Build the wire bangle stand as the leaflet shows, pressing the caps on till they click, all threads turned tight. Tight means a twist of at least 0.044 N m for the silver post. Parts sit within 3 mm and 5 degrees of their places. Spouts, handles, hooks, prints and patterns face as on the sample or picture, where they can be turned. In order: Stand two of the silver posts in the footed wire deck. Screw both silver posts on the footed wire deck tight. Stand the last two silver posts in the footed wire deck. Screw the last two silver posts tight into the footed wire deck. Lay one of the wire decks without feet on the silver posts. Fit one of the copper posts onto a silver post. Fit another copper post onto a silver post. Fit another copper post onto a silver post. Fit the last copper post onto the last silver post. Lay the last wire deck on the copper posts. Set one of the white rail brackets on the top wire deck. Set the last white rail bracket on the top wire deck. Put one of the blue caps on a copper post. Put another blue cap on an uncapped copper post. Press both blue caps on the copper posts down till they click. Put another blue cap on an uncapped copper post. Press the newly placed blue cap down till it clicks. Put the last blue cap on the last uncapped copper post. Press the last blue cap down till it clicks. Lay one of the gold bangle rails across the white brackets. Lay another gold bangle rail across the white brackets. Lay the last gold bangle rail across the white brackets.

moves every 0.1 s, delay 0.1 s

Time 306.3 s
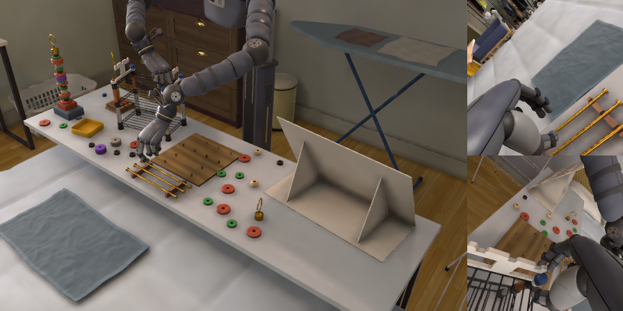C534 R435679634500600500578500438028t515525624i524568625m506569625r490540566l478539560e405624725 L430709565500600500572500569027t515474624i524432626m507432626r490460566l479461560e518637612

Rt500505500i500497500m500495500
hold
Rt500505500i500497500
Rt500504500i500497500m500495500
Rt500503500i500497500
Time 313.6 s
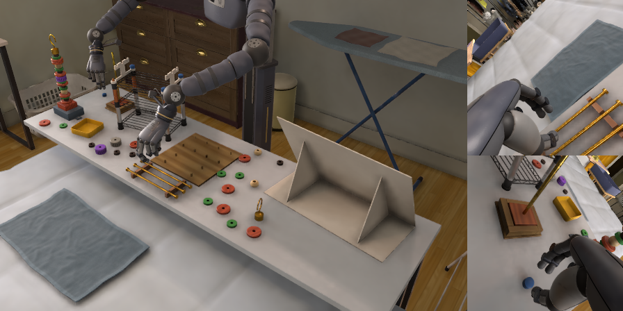C534 R348723731500600500511500401028t515525624i523568626m506568626r490540566l479539559e390637805 L430710565500600500572500569027t515474624i524432626m507432626r490460566l479461560e518637612

hold
R500505500
R499512500
R500520500500500499500
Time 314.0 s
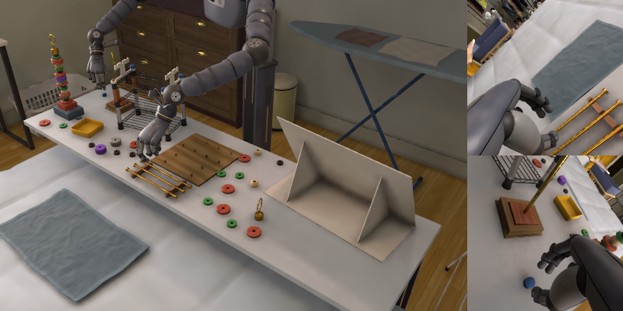C534 R349725731500600500511500401028t515525624i523568626m506568626r490540566l479539559e390638804 L430710565500600500572500569027t515474624i524432626m507432626r490460566l479461560e518637612

R500524500
R501521500
R500513500
R500506500
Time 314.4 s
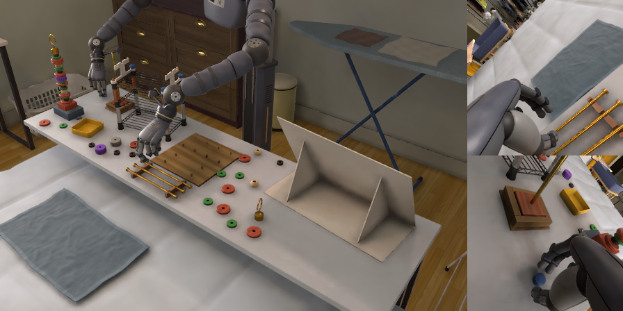C534 R348734731501600500511500401028t515525624i523568626m506568626r490540566l479539559e392645799 L430710565500600500572500569027t515474624i524432626m507432626r490460566l479461560e518637612

hold
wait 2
Rt500505500i500495500m500495500
hold
Rt500506500i500494500m500494500
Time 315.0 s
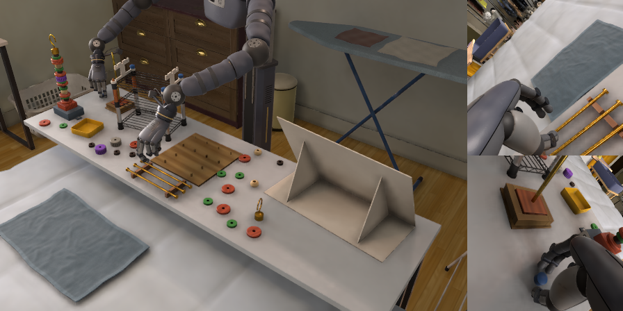C534 R348734731500600500511500401024t515526625i523566626m506566626r490540566l479539559e392645799 L430710565500600500572500569027t515474624i524432626m507432626r490460566l479461560e518637612

Rt500505500i500496500m500496500
Rt500503499i500498499m500498499
Rt500509497i500495498m500495498r500500498l500500499
Rt501514496i499493498m500493497r500500497l501500497
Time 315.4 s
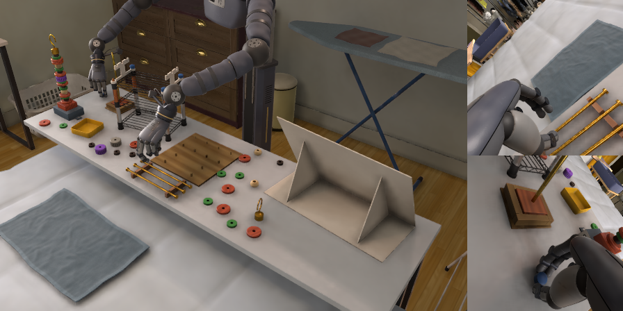C534 R348734731500600500511500401015t515531624i523561625m506561625r490540566l479539559e392645799 L430710565500600500572500569027t515474624i524432626m507432626r490460566l479461560e518637612

Rt501514496i499493498m500493497
R500499500r500500497
R500494500r500500497l500500498
R500487500l500500498
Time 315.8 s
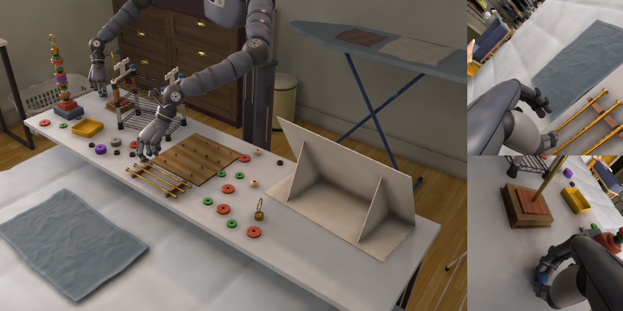C534 R349734731501600500511500401012t515533624i523559625m506560625r491540562l479539557e392644799 L430710565500600500572500569027t515474624i524432626m507432626r490460566l479461560e518637612

R499475497500499500500r500500497l500500498
R499464492r500500497l500501498e492478510
R500455485500497500500e489474506
R501452477500496500500r499501498l500501498
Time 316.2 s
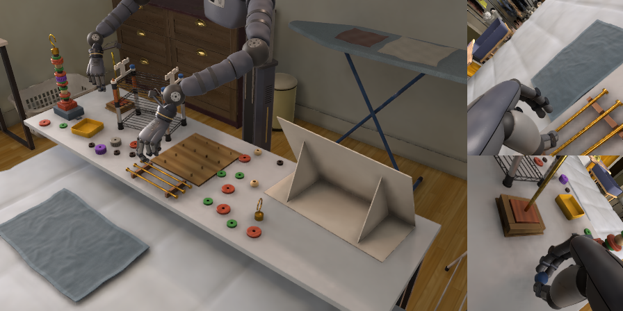C534 R348725729500600500512500401012t515533624i523559625m506560625r491540560l479539554e390639802 L430710565500600500572500569027t515474624i524432626m507432626r490460566l479461560e518637612

R501453469500495500500
R502456465501494500500
R504458462500493500500i499494498r500501498l500501498
R506460460500493499500
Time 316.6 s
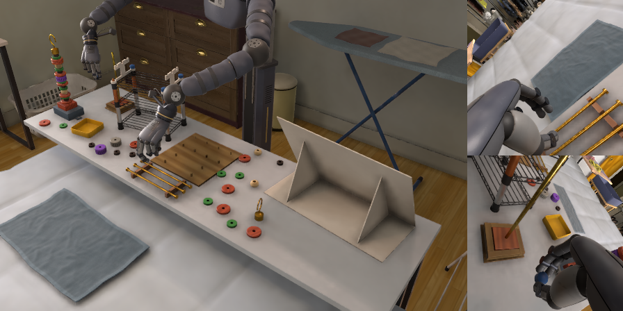C534 R349705717500600500519500402012t515533624i523559625m506560625r490541558l479541552e386630799 L430709565500600500572500569027t515474624i524432626m507432626r490460566l479461560e518637612

R508462459500493499500e491484470
R510463458500492500500m500494498r500502499
R513465457500492500500
R517467457500491500500
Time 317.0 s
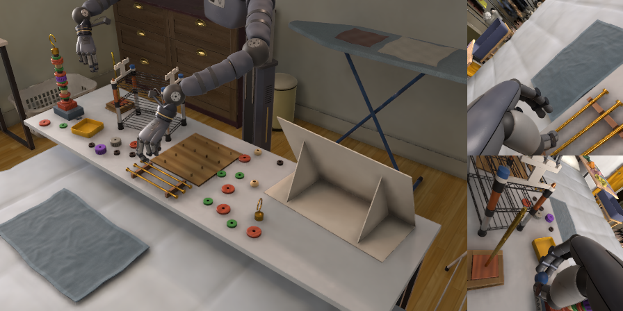C534 R353686698500600500531500405012t515533624i524559625m506560625r490542556l478541551e382623784 L430709565500600500572500569027t515474624i524432626m507432626r490460566l479461560e518637612

R520469457500491500500
R523470457499491500500e500486465
R526473458499491500500e502487465
R529475459500491500500e504488463
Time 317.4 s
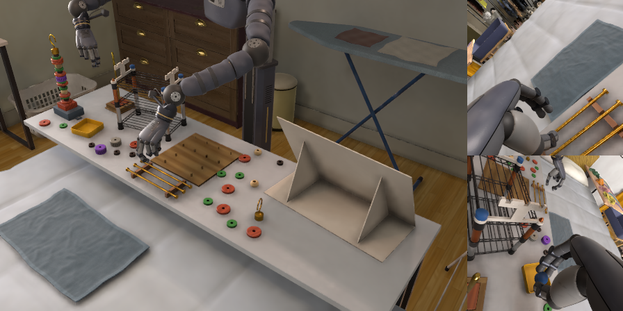C534 R361673679500600500543500410012t515533624i524559625m506560625r490543556l478541551e382618768 L430710565500600500572500569027t515474624i524432626m507432626r490460566l479461560e518637612

R533479460500491500500e506490464
R535483462500491500500e508492465
R534493468500492500500e509497471
R530502474500493500500
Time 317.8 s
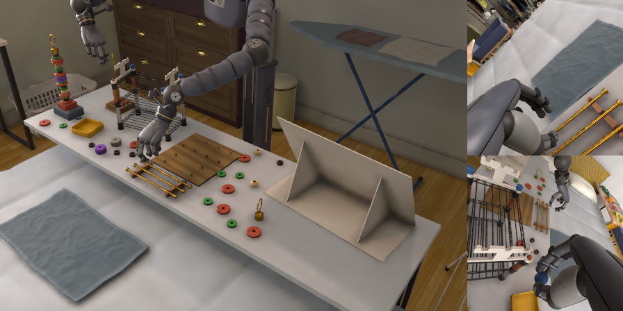C534 R375665662500600500555500416012t515533624i524559625m506560625r490543556l478541551e385614754 L430710565500600500572500569027t515474624i524432626m507432626r490460566l479461560e518637612

R519514485
R509522493499498500500
R502522499
R500516500
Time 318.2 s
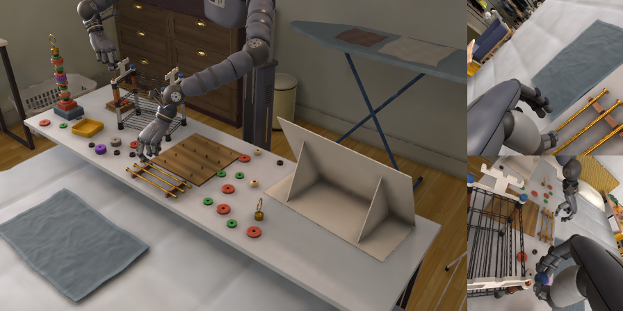C534 R382671657500600500559500419012t515533624i524559625m506560625r490543556l478541551e387617749 L430710565500600500572500569027t515474624i524432626m507432626r490460566l479461560e518637612

R500508500
R501503500
hold
hold
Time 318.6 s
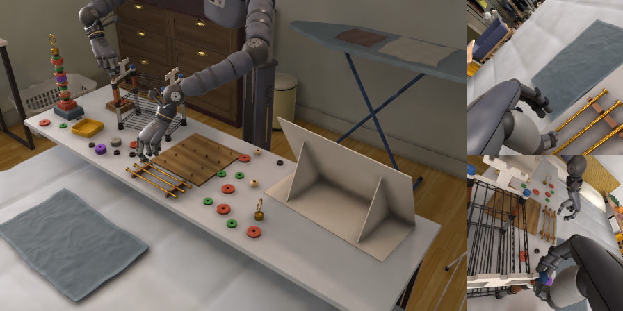C534 R383675656500600500559500420012t515533624i524559625m506560625r490543556l478541551e388620749 L430710565500600500572500569027t515474624i524432626m507432626r490460566l479461560e518637612

R499503502500500499500
R498506502499500498500t502513496m499493497
R499508501499500498500
R500508500
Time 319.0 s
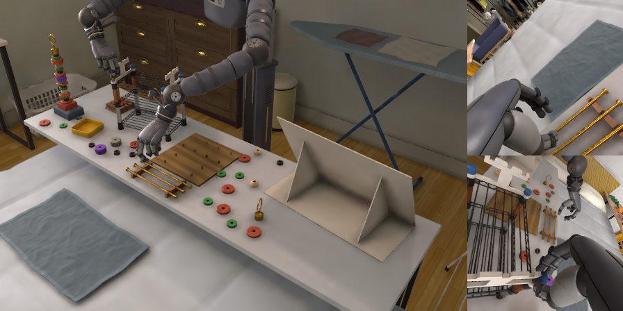C534 R382677657502600499559498420012t515533624i524559625m506560625r490543556l478541551e388622749 L430710565500600500572500569027t515474624i524432626m507432626r490460566l479461560e518637612

R501508500500500499500
R500507500
hold
hold
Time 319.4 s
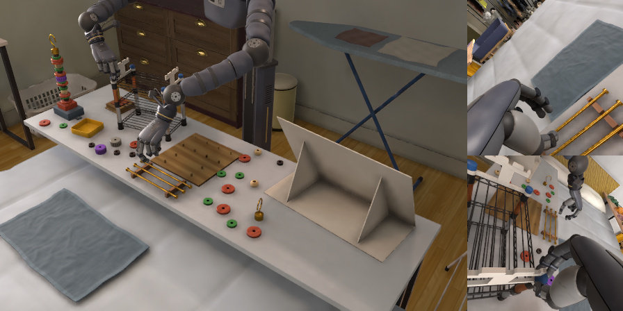C534 R382680657503600499559497420012t516533624i524559625m506560625r490543556l478541551e389623749 L430710565500600500572500569027t515474624i524432626m507432626r490460566l479461560e518637612

Rt501508498i499496499m500496499
hold
Rt501506498i499497499m500497499
Rt500502499i500498499m500499499
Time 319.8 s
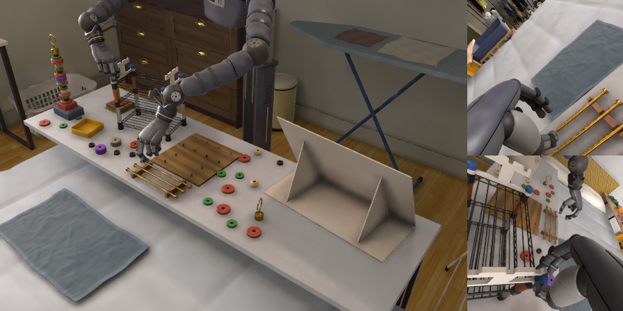C534 R382680657503600499559497420012t516533624i523560625m506560625r490543556l478541551e389623749 L430710565500600500572500569027t515474624i524432626m507432626r490460566l479461560e518637612

Rt500499500i500501500m500501500
Rt500498500i500502500m500502500
Rt500497500i500503500m500503500
Rt500496500i500504500m500504500
Rt500496500i500506500m500506500r500498504l500499504
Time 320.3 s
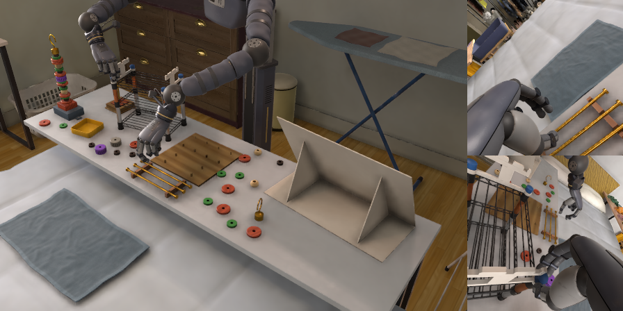C534 R382680657503600499559497420018t516530624i523562625m506563625r490543556l478541551e389624749 L430710565500600500572500569027t515474624i524432626m507432626r490460566l479461560e518637612

Rt499497500r500499503l500499503
Rt499498500r500498507l501498506
Rr500499504l500499503
R500499500l500500503
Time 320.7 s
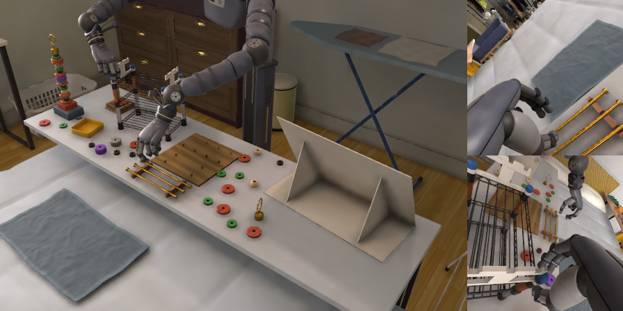C534 R382680657503600499559497420026t515526624i523568625m506568625r490541561l478540555e389624749 L430710565500600500572500569027t515474624i524432626m507432626r490460566l479461560e518637612

R500495500500500501500r500500502l500500503
R501489500501500502500r500500502l501500502
R503487497501500503500e497486498
R505488493501500502500r500500502l501500501e500488494
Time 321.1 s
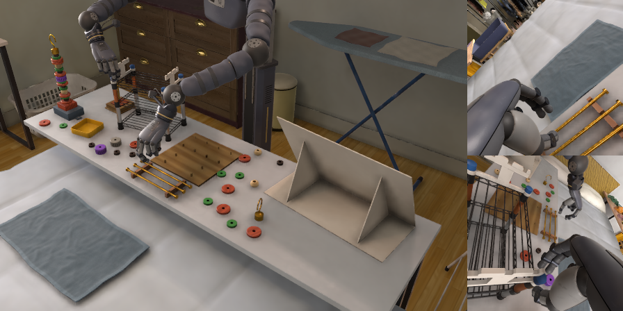C534 R382678657502600499559498419027t515526624i523568625m506568625r490541563l478539558e388622749 L430710565500600500572500569027t515474624i524432626m507432626r490460566l479461560e518637612

R508494488
R509501486r500500502
R507508490
R503512496
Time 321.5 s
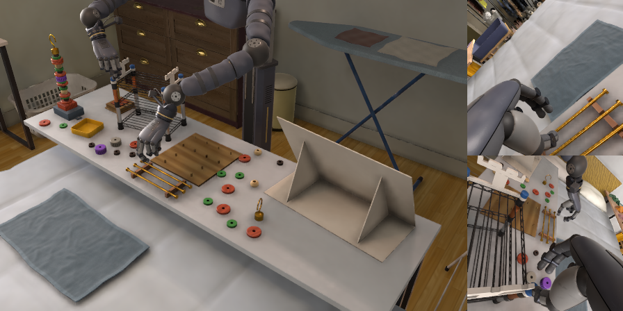C534 R386676652500600501559500419027t515526624i523568625m506568625r490541566l479539559e390620744 L430710565500600500572500569027t515474624i524432626m507432626r490460566l479461560e518637612

R500514500
R500517502
R499517501t500500501
hold
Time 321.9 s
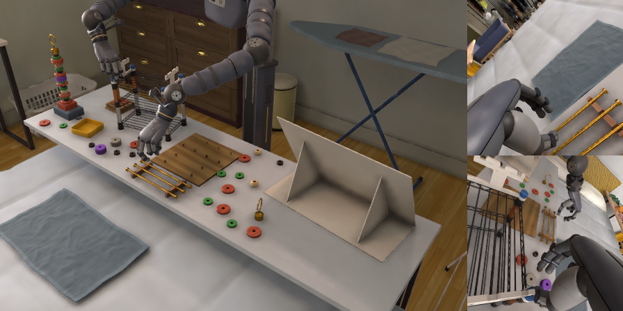C534 R386677652500600500559500419027t514526623i523568625m506568625r490541566l479539559e391621743 L431709566500600500572500569027t515474624i524432626m507432626r490460566l479461560e518637612

R499513500t501499502
R499508501
R498501502
R496495504t501499501
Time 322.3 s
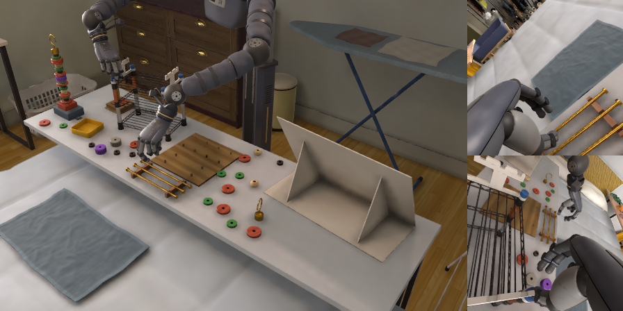C534 R386676651499600501559501419027t515526624i523568625m506568625r490541566l479539559e390620743 L431709565500600500572500569027t515474624i524432626m507432626r490460566l479461560e518637612

R493494510t501498501
R491495515499500500500t500499500
R493503514t500500499
R495509508e498502505
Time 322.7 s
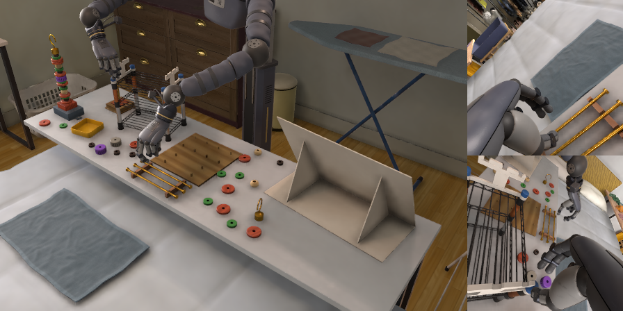C534 R384675655500600501559501419028t515524625i523568625m506568625r490541566l479539559e388620747 L430710565500600500572500569027t515474624i524432626m507432626r490460566l479461560e518637612

R498512502
R499511500
R500507500
hold
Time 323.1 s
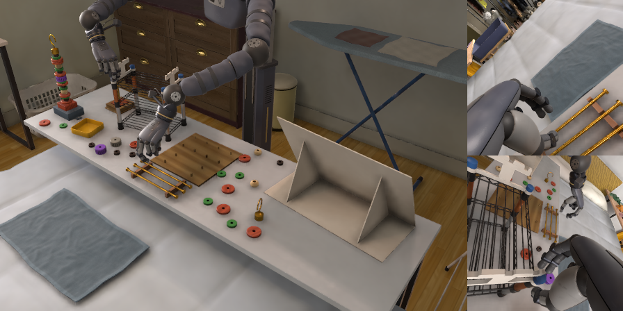C534 R382679657500600500559500419028t515525624i523568625m506568625r490541566l479539559e388621749 L430710565500600500572500569027t515474624i524432626m507432626r490460566l479461560e518637612

hold
hold
Rt500504500i500497500m501496500
Rt500505500i500496500
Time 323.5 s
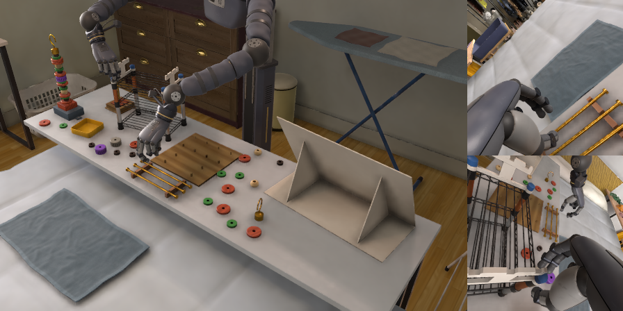C534 R382680657500600500559500419028t515525624i523568625m506568625r490541566l479539559e388622749 L430709565500600500572500569027t515474624i524432626m507432626r490460566l479461560e518637612

Rm500496500
Rt500504500i500496500m500495500
Rt500504500i500496500
Rt499500500i500501500m500499500
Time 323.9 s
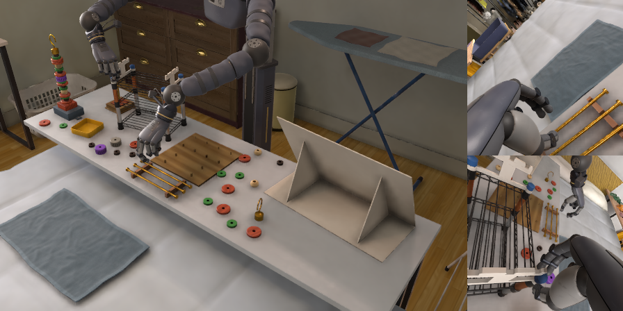C534 R382680657500600500559500419017t516530624i523563625m506563625r490541566l479539559e388622749 L430710565500600500572500569027t515474624i524432626m507432626r490460566l479461560e518637612

Rt500504499i500499500m500498499r500500499
Rt500508497i500497499m500497498r500500497l500500497
Rt500507498i500497499
R501497500t500504499r500500497
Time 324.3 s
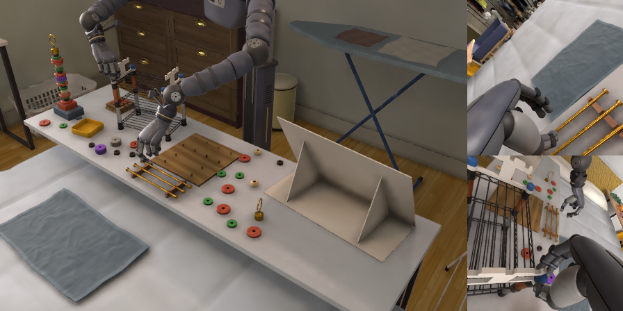C534 R382680657500600500559500419013t515533623i524562625m507562625r490540564l479540557e388622749 L430710565500600500572500569027t515474624i524432626m507432626r490460566l479461560e518637612

R501495500t500504499r500500497l500500498
R500495500l501501498
Rt500506499i499498500r500500497l501501498
Rt501507498i499497499m499496499r500500497l500501498
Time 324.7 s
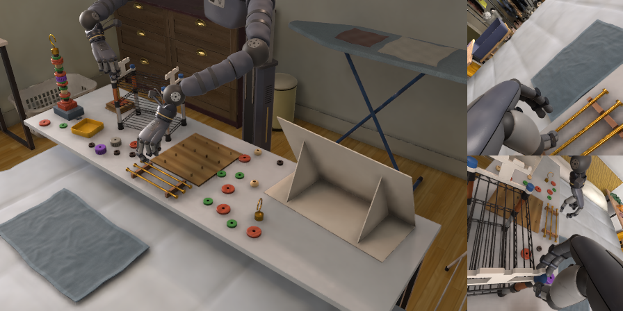C534 R382679657500600500559501419014t515533624i524562625m507562625r491540561l479540555e388621749 L430710565500600500572500569027t515474624i524432626m507432626r490460566l479461560e518637612

Rt501508498i499496499l500500498
Rt501509497m500495498r499501497l500500498
R500502500m500495498l500501498
R500505500i499495499m500494498
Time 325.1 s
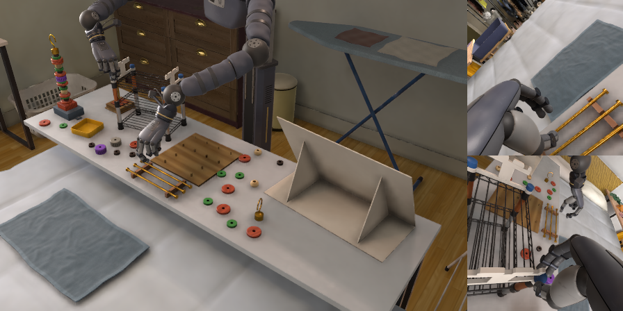C534 R382679657500600500559500419013t516534624i523562625m506561625r490541557l479541552e388621749 L430710565500600500572500569027t515474624i524432626m507432626r490460566l479461560e518637612

Rt500507498i500496499m500495498r500501499l500501499
Rt500508498i500495499r500501499
R501501501t500505499i500497499m500497499
Rr500501499
hold
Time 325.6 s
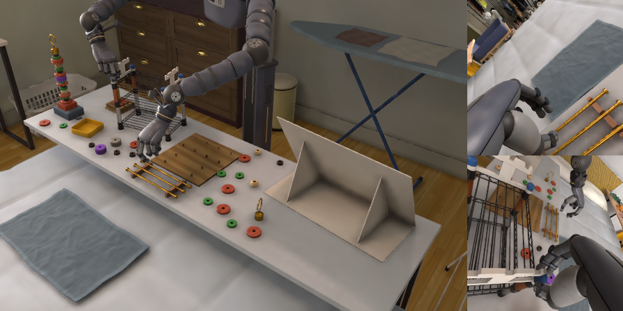C534 R382680657500600500559500419013t515533624i524561625m506561625r490542556l478542551e388622749 L430710565500600500572500569027t515474624i524432626m507432626r490460566l479461560e518637612

Rt500505499i499498500m500498499r500501500 Lt500497501i500505500m500505500
Rt500502500i500499500m500499500r500500501 Li500506500
Rt500499500i500501500m500501500r500499500 Lt500496501m500506500
Rt500498500i500502500m500502500 Lt500496499i500503499m500503499
Rt500497500i500504500m500504500 Lt501484495i499508497m499508497r500499498l500500498
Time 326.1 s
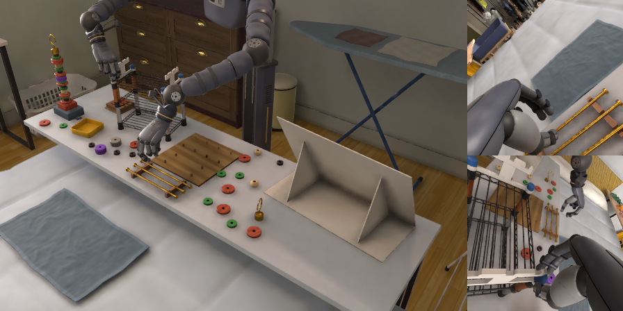C534 R382680657500600500559500419015t515532624i524562625m506562625r490542556l478542551e388622749 L430710565500600500572500569019t515471625i524437626m507437626r490460566l479461560e518637612

Rt500496500i500505500m500505500 Lt500498500i500501500m500501500r500499500l501500500
Rt500495500m500505500r500500503l501498502 Lt500501501m500499501
Ri500503500r500499503l501497503 Lr500500501l500500501
Rr500499507l500498506
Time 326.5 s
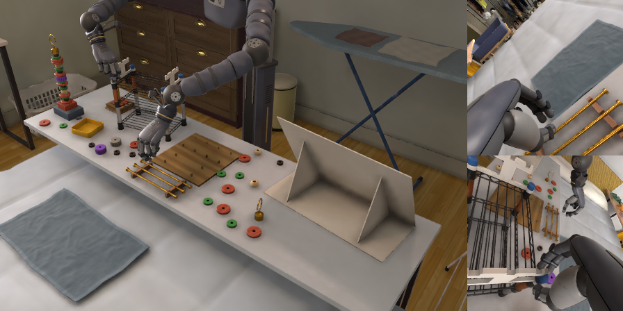C534 R382680657500600500559501419025t515527624i524567625m506567625r490541558l479541552e388622749 L430710565500600500572500569012t515467624i523439625m506439625r490459566l479461559e518637612

Rl500500504 Li500499500
R500498500i500501500l500500503
R500494500r500500502l500500502 L499502498500498500500
R499488500r500500502 L498506495500496500500
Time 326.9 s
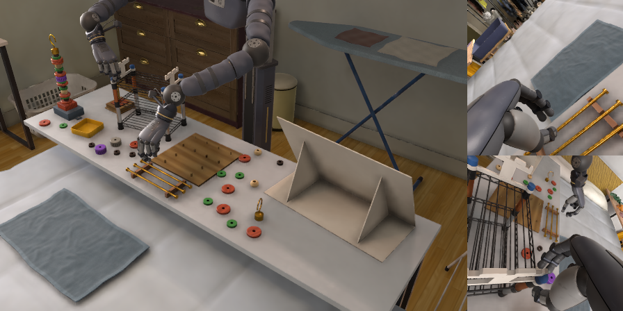C534 R382680657500600500559500419027t515526624i524568625m506568625r490540563l478539557e388622749 L430710565500600500572500569014t515468625i523438625m506438625r490459566l479461560e518637612

R497482501500501500500r500500502l500500502 L497512490500493500500
R493479503500502500500r500500502 L496519487500492500500
R481481508500506500500l501500501 L496525490500493500500
R469487512500510500500e494490512 L498526494500495500500
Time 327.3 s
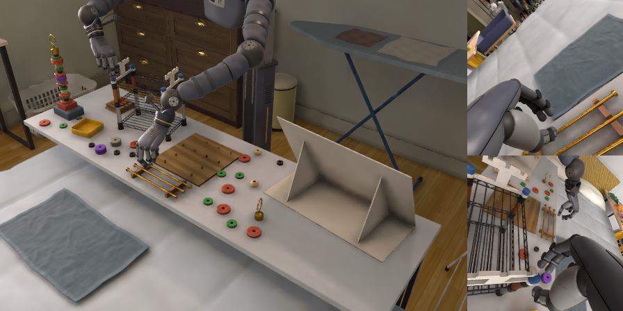C534 R381673657500600500558500419027t515526624i524568625m506568625r490540565l478539559e387619750 L429714561500600501566500575015t515468625i523438625m506438625r490459566l479461560e513640614

R463493515500512500500e494492512 L499520497
R465497514500511500500e496495509 L500513499
R475500511500508500500
R485500506500505500500 L501502500
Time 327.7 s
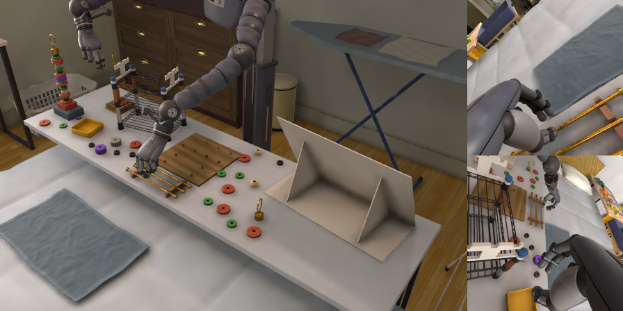C534 R365669664500600500543500410027t515526624i524568625m506568625r490540566l479539560e385616755 L429724559500600501562499578015t515468625i523438625m506438625r490459566l479461560e506644618

R493500502
hold
hold
hold
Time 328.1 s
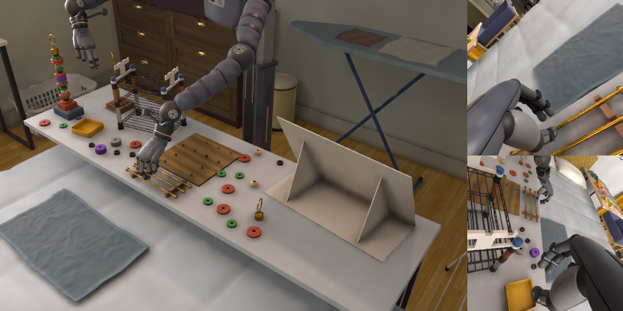C534 R363669664500600500541500409027t515526624i524568625m506568625r490540566l479539560e385616755 L429724559500600501562500578015t515468625i523438625m506438625r490459566l479461560e506644618

hold
L500504500499500500500
L500509500
L500516501
L500520501
R500500501 L500518501
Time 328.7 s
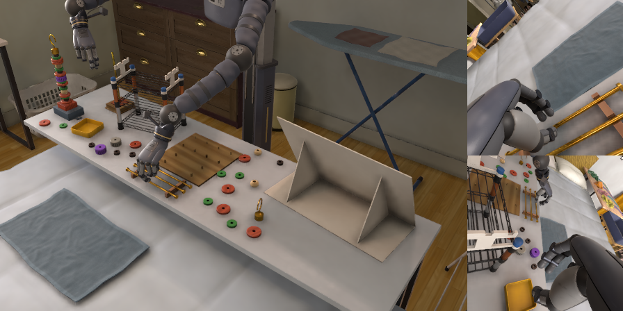C534 R363669664500600500541500409027t515526624i524568625m506568625r490540566l479539560e385616755 L429729560500600500562500578015t515468625i523438625m506438625r490459566l479461560e503646621

L500512500499501500500
hold
L500501500
hold
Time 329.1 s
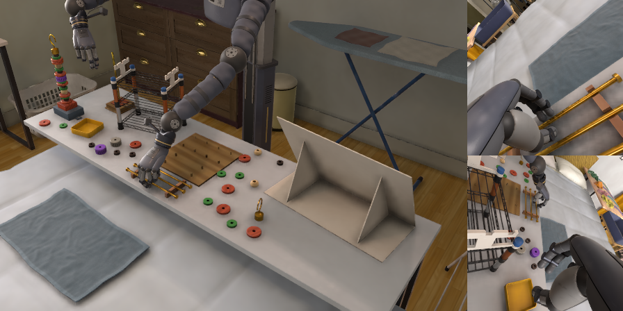C534 R363669665500600500541500409027t515526624i524568625m506568625r490540566l479539560e385616756 L429733560500600499563501578015t515468625i523438625m506438625r490459566l479461560e500648622

hold
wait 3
L499499500
hold
hold
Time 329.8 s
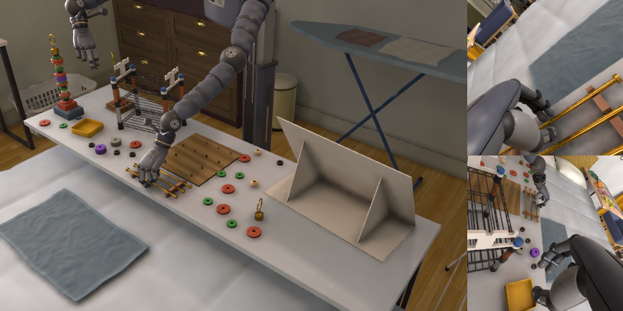C534 R363669665500600500541500409027t515526624i524568625m506568625r490540566l479539560e385616756 L428733560500600499563501578015t515468625i523438625m506438625r490459566l479461560e500648622

hold
Lt500494500i500505500m500505500
hold
Li500505500m500505500
Lt500495498i500502499m500502499
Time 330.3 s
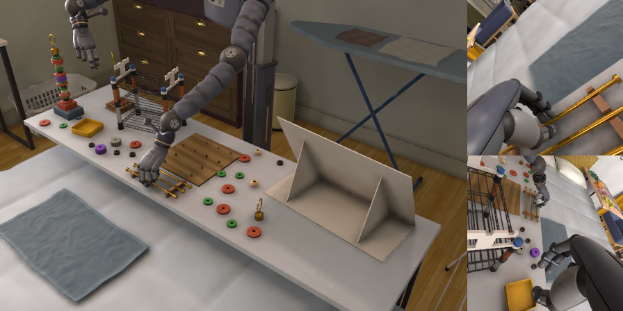C534 R363669665500600500541500409027t515526624i524568625m506568625r490540566l479539560e385616756 L428733560500600499563501578006t515464625i523443626m506443626r490459566l479461560e500648623

L500497500t500498500i500502500m500501500
L500491499t500498500m500501500
L500479500500501500500t500498500i500501500m500501500
L499466503500505500500t500494498i500502499m500503499r500500499l500500499
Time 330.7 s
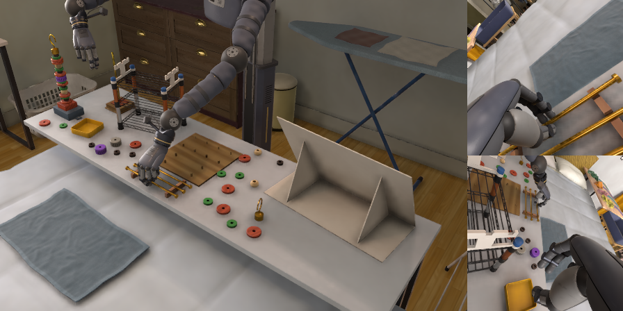C534 R363669665500600500541500409027t515526624i524568625m506568625r490540566l479539560e385616756 L428729560500600499563501577005t515464625i524443626m507443626r490459566l479461560e503646620

L499457508500512500500r500500497l501500497
L498454513501520500500i500503499m500504498
L498457517501526500500t500496499r500500497e524478484
L497463518501529500500m499503499l500499499
